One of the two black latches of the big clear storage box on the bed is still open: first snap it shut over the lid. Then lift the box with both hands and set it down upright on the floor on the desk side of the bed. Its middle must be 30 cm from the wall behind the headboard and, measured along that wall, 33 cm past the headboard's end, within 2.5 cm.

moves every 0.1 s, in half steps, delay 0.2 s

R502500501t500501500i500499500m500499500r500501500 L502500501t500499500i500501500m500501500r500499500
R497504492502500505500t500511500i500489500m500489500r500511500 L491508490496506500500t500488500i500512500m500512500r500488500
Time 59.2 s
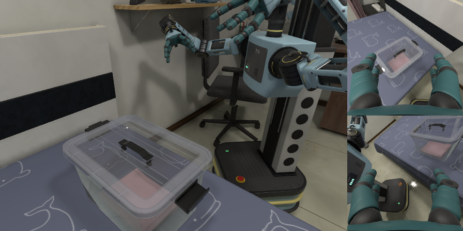C528 R507555516528552419406534489112t519434631i519566631m481566631r481434631e544566598 L533513399419558493486492599112t519566631i519434631m481434631r481566631e620537372

R491512476505498513500t500507502i500489503m500489503r500511503 L473524477486516502500t500493502i500511503m500511503r500489503e489534491
R484522458507498523500t500504500i500496500m500496500r500504500 L452544461477530503500t500496500i500504500m500504500r500496500
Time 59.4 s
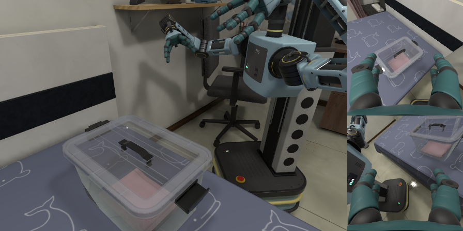C528 R507555515527553420406532489105t519440632i519561632m481561632r481439632e544566598 L532514398419558494488494599105t519560632i519439632m481439632r481561632e619538372

R477532444510498531500t500503499i500498499m500498499r500502499 L435558445470540504500t500497499i500503499m500503499r500497499
R472538435513498539500t500501498 L426566434464546506500t500498499i500501499m500501499r500499499
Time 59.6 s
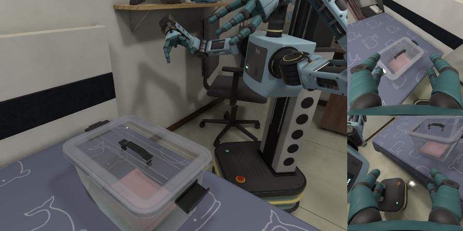C528 R505557512526556421405528489099t519441632i519557633m481557633r481443633e543566596 L529517396418557496494499600099t519559632i519443633m481443633r481557633e619541371

R470540430516498542500t500503499i500498499m500498499r500502499 L422570428464548508500t500497499i500502499m500502499r500498499
R468542424515498544500t500504501i500495501m500495501r500505501 L421574426462550507500t500495501i500508501m500508501r500492501
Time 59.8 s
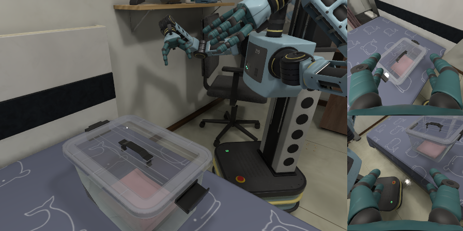C528 R502561506518562424402516489097t519443631i519557631m481557631r481443631e540566593 L520524389417556503511511599096t519556631i519444632m481444632r481556632e622542372

R468542424516498547500t500515502i500480502m500480502r500520502 L421574426462550507500t500485502i500523502m500523502r500477502
R468544424516498547500t500502500i500499500m500499500r500501500 L434580422459550508500t500495501i500506501m500506501r500494501
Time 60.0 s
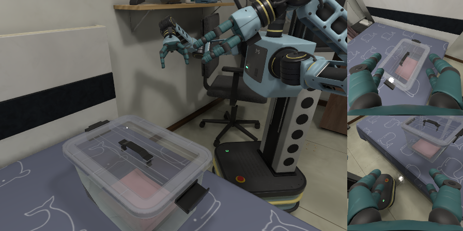C528 R500564501513567427401507489095t519445631i519556631m481556631r481444631e538566589 L515528385417555508522519596093t519555631i519445632m481445632r481555632e623542372

R468544424516498549500t500506500i500491500m500491500r500509500 L450586421460552511500t500503499i500495499m500495499r500505499
R468544424516498549500t500493499i500509498m500509498r500491498 L478590416460552515500t500508498i500488498m500488498r500512498
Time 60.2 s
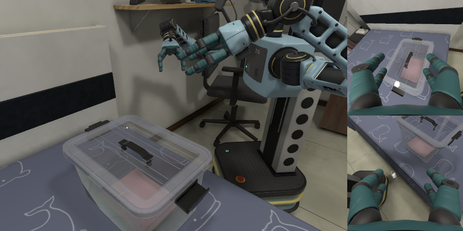C528 R496568494505571430401495488077t519453632i519546633m481546633r481454633e536565585 L509535378418555515536530588073t519546633i519457633m481457633r481543633e620544371

R470544425517498549500 L505592415462552516500
R470544425517498549500i500507499m500507499 L529592414463550519500
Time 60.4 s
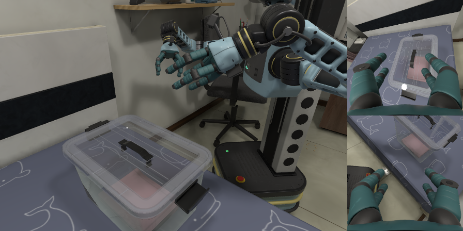C528 R493572488495575434403482486080t519451632i519547632m481547632r481453632e534565581 L506543372419554522548541578086t519552632i519449632m481449632r481551632e619544371

R468544424517498549500 L542590416465550520500
R468544424516498549500 L545590417465550520500
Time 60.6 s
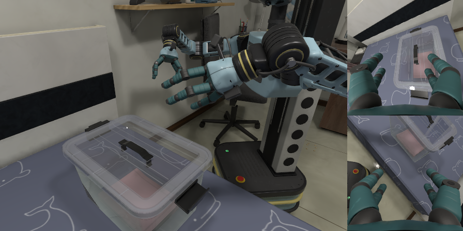C528 R490576481485577438406469484090t519447631i519553631m481553631r481447631e532565577 L507551364420552529557551565092t519554631i519446631m481446631r481554631e621545371

R468544424516498549500e486492443 L545592419466550518500
R468546424516496549500 L542596425463550519500
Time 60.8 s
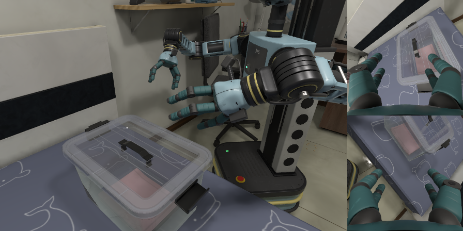C528 R487580475475577442411457481092t519446631i519554631m481554631r481446631e531565572 L511558357421551536562560551092t519554631i519446631m481446631r481554631e621546371

R468546424516496549500 L536600433462550522500
R470546425516496549500 L526604452458552525500
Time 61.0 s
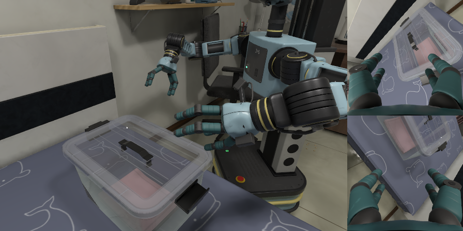C528 R484584468465576445418447478092t519446631i519554631m481554631r481445631e530564567 L515567350424550542565568535092t519554631i519446631m481446631r481554631e619548371

R470544425516498547500 L512608473455550528500
R470542430515498544500 L501608492453548532500
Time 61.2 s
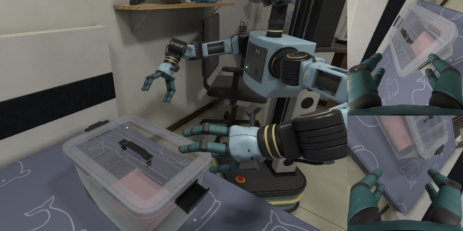C528 R480589460453572449429435473092t519446631i519554631m481554631r481445631e529564561 L517578345428549549562578512092t519554631i519446631m481446631r481554631e615549370

R472540435513498541500 L497604503455546533500
R479534445510498533500 L495592506460542530500
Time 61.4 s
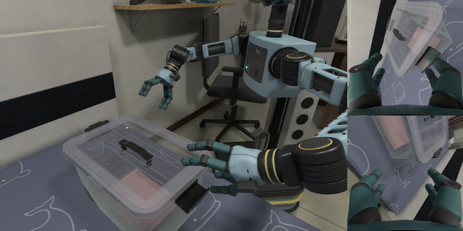C528 R478591455447570452435430470092t519446631i519554631m481554631r481445631e529565555 L517585344430549552557582498092t519554631i519446631m481446631r481554631e611551369

R483528455508498527500 L495574506467534525500
R489518471505498518500 L495550506477522516500
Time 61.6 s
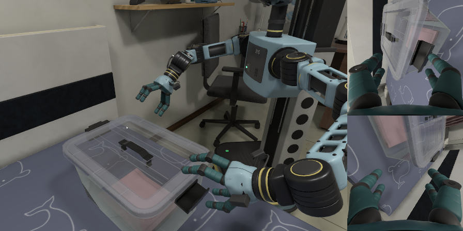C528 R475595450440565454443425467092t519446631i519554631m481554631r481445631e529565549 L517594344432549555547586481092t519554631i519446631m481446631r481554631e606553369

hold
R499502497500500504500 L501508503
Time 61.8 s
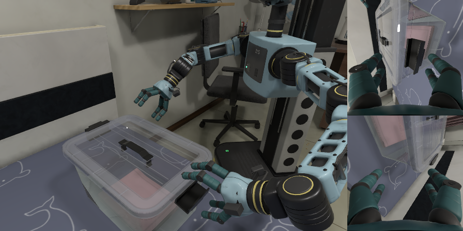C528 R473597447436562455448422465092t519446631i519554631m481554631r481445631e530566546 L516600345434549557539587470092t519554631i519446631m481446631r481554631e603554369

L501500503497502501500
hold
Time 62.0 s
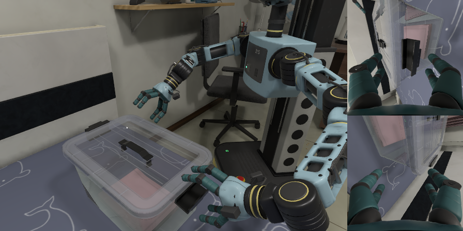C528 R473597446436562455449421465092t519446631i519554631m481554631r481445631e530566545 L516600345434549557538587468092t519554631i519446631m481446631r481554631e603554369

hold
hold
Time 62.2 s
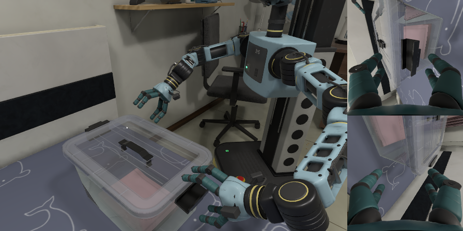C528 R473597446436562455449421465092t519446631i519554631m481554631r481445631e530566545 L516601345434550557538587468092t519554631i519446631m481446631r481554631e602554369

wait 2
L503496503
R501496503
L503494503
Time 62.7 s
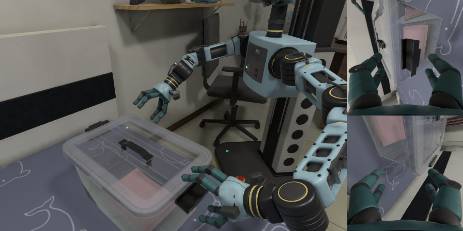C528 R473597446436562455449421465092t519446631i519554631m481554631r481445631e530566545 L516601345434550557538587468092t519554631i519446631m481446631r481554631e602554369

hold
hold
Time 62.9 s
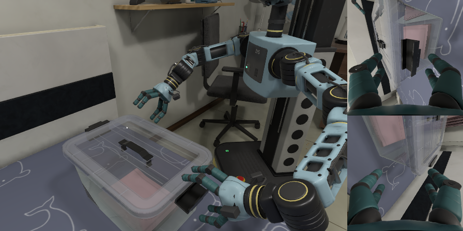C528 R473597446436562455449421465092t519446631i519554631m481554631r481445631e530566545 L516600345434550557538587468092t519554631i519446631m481446631r481554631e603554369

hold
L493510516500498500500
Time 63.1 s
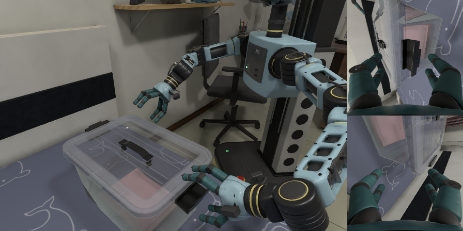C528 R473597447436562455449421465092t519446631i519554631m481554631r481445631e530566545 L516600345434550557538587468092t519554631i519446631m481446631r481554631e603554369

L483520529
L471522540
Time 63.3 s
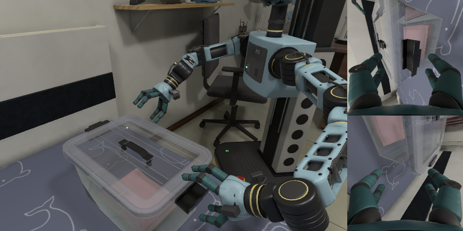C528 R473597447436562455449421465092t519446631i519554631m481554631r481445631e530566545 L516600346434550557538587468092t519554631i519446631m481446631r481554631e603554369

L464514541500498500500
L470498533
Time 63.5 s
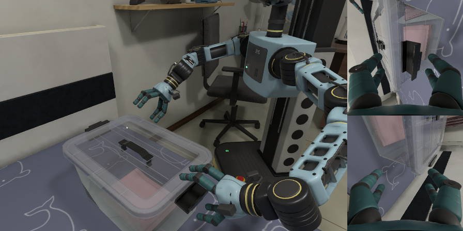C528 R473597447436562455449421465092t519446631i519554631m481554631r481445631e530566545 L514603349434550556538587468092t519554631i519446631m481446631r481554631e603554369

L489478515
L504460500
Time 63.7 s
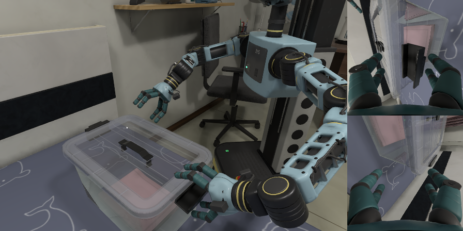C528 R473597447436562455449421465092t519446631i519554631m481554631r481445631e530566545 L511604352434550556538587468092t519554631i519446631m481446631r481554631e603554369

L511448494
R503498503 L505442498r500499500
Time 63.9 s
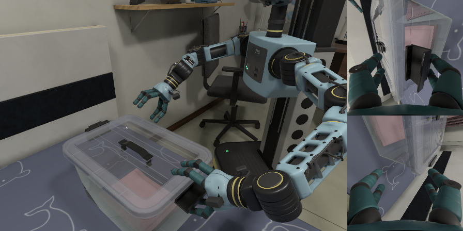C528 R473597446436562455449421465092t519446631i519554631m481554631r481445631e530566545 L511600352434550556538587468093t519555631i519446631m481446631r481556631e604554369

L497442507t500499501
L488448512
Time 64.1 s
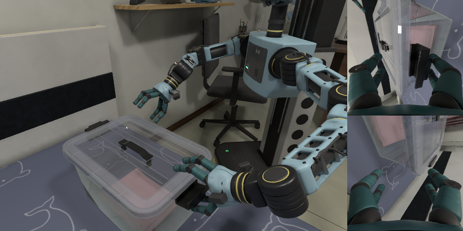C528 R473597446435562455449421465092t519446631i519554631m481554631r481445631e530566545 L511596351434550556538587468093t519555631i519446631m481446631r481556631e606553369

L485454515
L484464517
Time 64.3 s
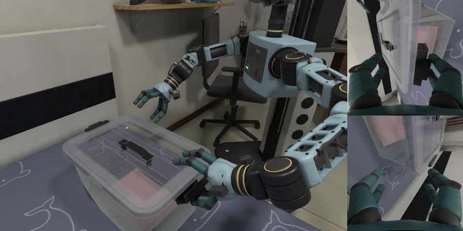C528 R473597447435562455449421465092t519446631i519554631m481554631r481445631e530566545 L510591352434550556539587468093t519555631i519446631m481446631r481555631e606552369

L486476516
L491484511
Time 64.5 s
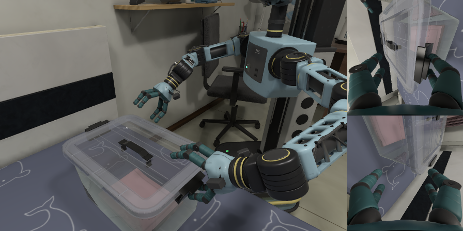C528 R473597447435562455449421465092t519446631i519554631m481554631r481445631e530566545 L509589353434550556538587468093t519555631i519446631m481446631r481555631e606552369

Lt500499500
L501496503t500497500i500504500m500504500r500495501
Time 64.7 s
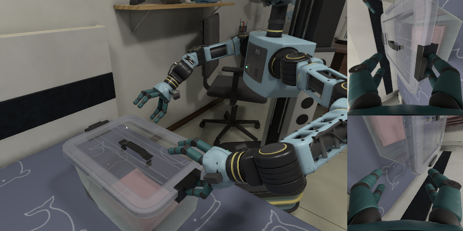C528 R474597447436562455449421465092t519446631i519554631m481554631r481445631e530566545 L508588354434550556539587468094t519556631i519446631m481446631r481556631e606552369

L511500494t500493501i500509501m500509501r500489502
L517502490
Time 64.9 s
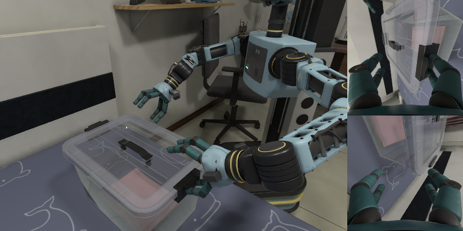C528 R474597447436562455449421465092t519446631i519554631m481554631r481445631e530566545 L508587354434550556538587468094t519556631i519446631m481446631r481556631e606552369

L515502491t500494501i500508501m500508501r500490501
Lt500497500i500503500m500503500r500495500
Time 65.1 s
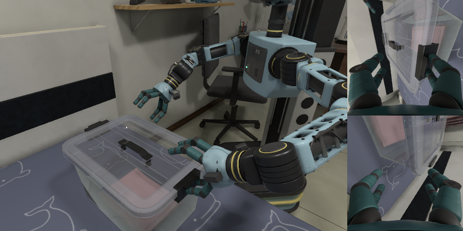C528 R473597447436562455449421465092t519446631i519554631m481554631r481445631e530566545 L509587353434550556538587468083t519551632i519452632m481452632r481550632e606552369

Lt500505499i500492499m500492499r500508498
Lr500511498
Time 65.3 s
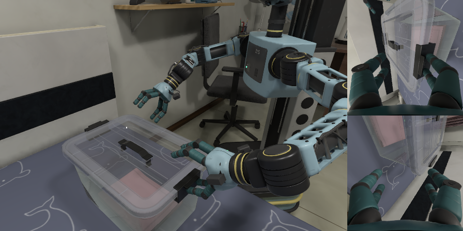C528 R473597447436562455449421465092t519446631i519554631m481554631r481445631e530566545 L510588353434550556538587468078t519549632i519455632m481455632r481546632e606552369

L501498503
Lr500504499
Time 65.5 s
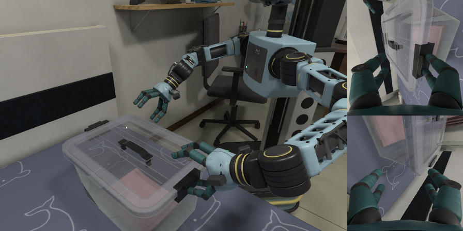C528 R473597447435562455449421465092t519446631i519554631m481554631r481445631e530566545 L510588353434550556538587468087t519553631i519450632m481450632r481552631e606552369

Lr500499500
R500498500t500504500i500496500m500496500r500505500 L500498500t500495500i500504500m500504500r500494501
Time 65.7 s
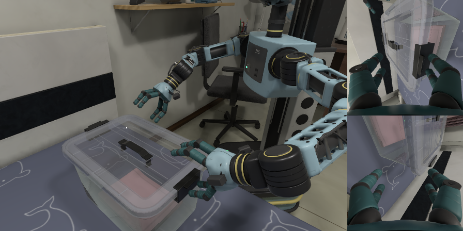C528 R473597447436562455449421465092t519446631i519554631m481554631r481445631e530566545 L510588353434550556538587468092t519554631i519446631m481446631r481556631e606552369

R496500494 L495502482496492494500r500493501
R491502485501500498500t500504500i500496500m500496500r500505500 L487508461492484488500t500495500
R485502474503498497500t500504500i500496500m500496500r500505500 L473516447489476484500t500495500i500504500m500504500r500495500
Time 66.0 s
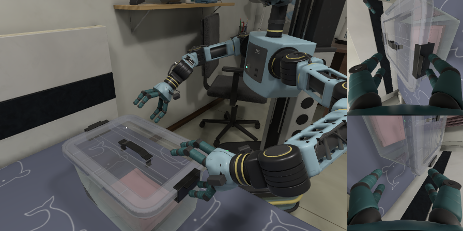C528 R473597446436562455449421465089t519448631i519553631m481553631r481447631e530566545 L510588352434550556538587468089t519552631i519447631m481447631r481553631e606552369

R480504467503498497500t500504500i500496500m500496500r500505500 L465524441489472484500t500495500i500504500m500504500r500496500
R477502463502498496500t500504500i500496500m500496500r500505500 L460530443488472482500t500495500i500504500m500504500r500496500
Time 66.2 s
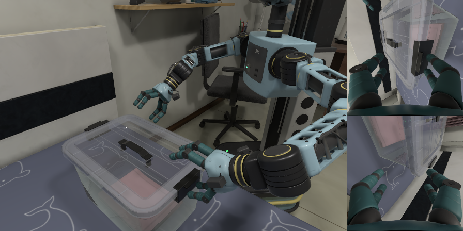C528 R472597445436562455449422464084t519450631i519550631m481550631r481450631e531566542 L508589348433554551544584468083t519549631i519450631m481450631r481550631e603552369

R474504464t500504500i500496500m500496500r500505500 L457532444488472482500t500495500i500504500m500504500r500496500
R475502467t500504500i500496500m500496500r500505500 L453530453489474484500t500495500i500504500m500504500r500496500
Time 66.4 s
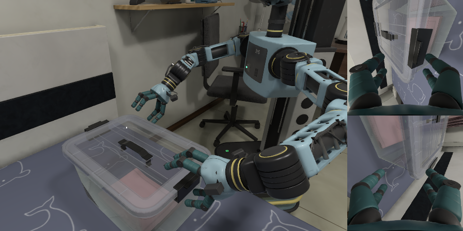C528 R470598442437564455448423463080t519452631i519548631m481548631r481453631e532565537 L505591343432558544550581470078t519546631i519452631m481452631r481548631e599553370

R478502471500500500500t500504500i500496500m500496500r500505500 L449528467490476487500t500495500i500504500m500504500r500496500
R482500477t500504500i500496500m500496500r500505500 L449520491493484490500t500495500i500504500m500504500r500496500
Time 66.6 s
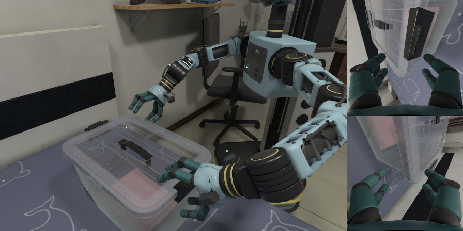C528 R468598439438564455447423463075t519455631i519546631m481546631r481455631e533564533 L501594338432563537556577471073t519543631i519454631m481454631r481546631e593554370

R486500483t500504500i500496500m500496500r500505500 L455512513t500495500i500505500m500505500r500496500
R491498490t500504500i500496500m500496500r500505500 L470506519496496498500t500495500i500505500m500505500r500495500
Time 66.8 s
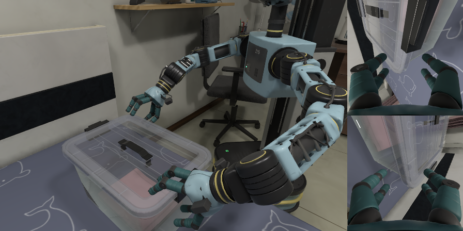C528 R466598436438565455447424463071t519457631i519544631m481544631r481458631e534564529 L497597335432567532561575473068t519540631i519456631m481456631r481543631e588555372

Rt500505500i500495500m500495500r500505500 Lt500495500i500505500m500505500
Rt500505500i500495500m500495500r500505500 Lt500495500i500505500m500505500r500495500
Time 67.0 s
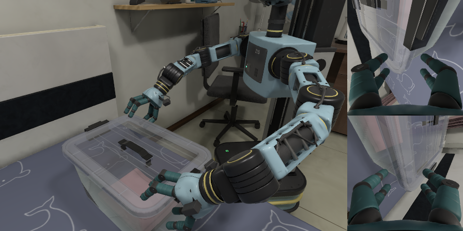C528 R464599434438565455447424463067t519459631i519542631m481542631r481461631e535563526 L493598336433568530563573474063t519537631i519459631m481459631r481541631e586555372

Rt500505500i500495500m500495500r500505500 Lt500495500i500505500m500505500r500495500
Rt500505500i500495500m500495500r500505500 Lt500495500i500505500m500505500r500495500
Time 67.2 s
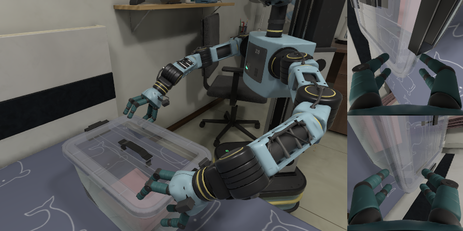C528 R464598434438564455448423463060t519463631i519539631m481539631r481464631e536563526 L491599337433568529563573474056t519534631i519462631m481462631r481538631e586555372

Rt500505500i500495500m500495500r500505500 Lt500495500i500505500m500505500r500495500
Rt500505500i500495500m500495500r500505500 Lt500495500i500505500m500505500r500495500
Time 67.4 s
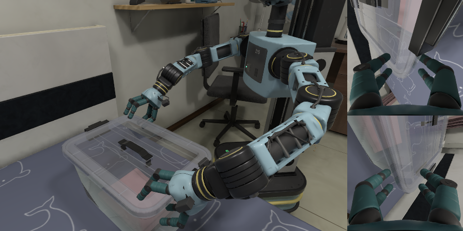C528 R464598434438564455448423463054t519466631i519536631m481536631r481466631e536563526 L491599337433568529563573474050t519531631i519465631m481465631r481536631e586555372

Rt500505500i500495500m500495500r500505500 Lt500495500i500505500m500505500r500495500
Rt500505500i500495500m500495500r500505500 Lt500495500i500505500m500505500r500495500
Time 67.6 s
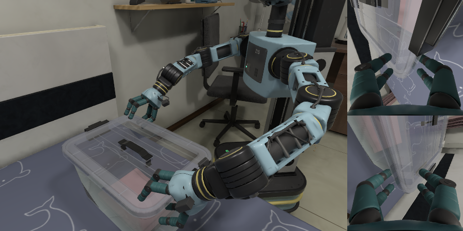C528 R464598434438564455448423463050t519468631i519534631m481534631r481468631e536563526 L491599337433568529563573474046t519529631i519467631m481467631r481534631e587555372

Rt500506500i500495500m500495500r500505500 Lt500495500i500505500m500505500r500495500
Rt500506500i500495500m500495500r500505500 L501496503t500501500i500506500m500506500r500494500
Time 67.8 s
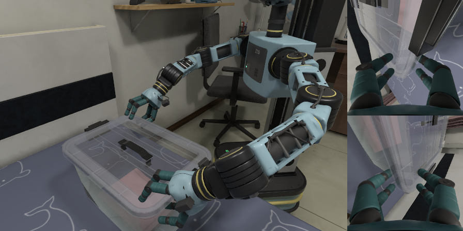C528 R464598434438564455448423463045t519471631i519532631m481532631r481471631e536563526 L491599337433568529563573474040t519526631i519469631m481469631r481531631e587555372

Rt500506500i500494500m500494500r500505500 Lt500501500i500506500m500506500r500494500
Rt500503500i500494500m500494500r500505500 Li500506500m500501500r500494500
